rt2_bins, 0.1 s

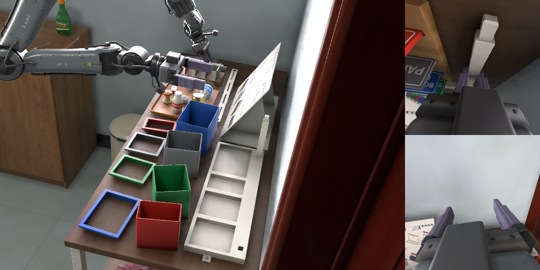R 438 -246 1194, 100 0 -4, 0 -100 0, 94. L 308 604 800, 50 -3 -87, 5 100 0, 21. Base. Camera 629 -1334 1797, -13 80 -59, 97 22 9

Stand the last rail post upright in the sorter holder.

0 128 128 128 128 128 128 0 128 128 131 128 128 128 251 128 128 128
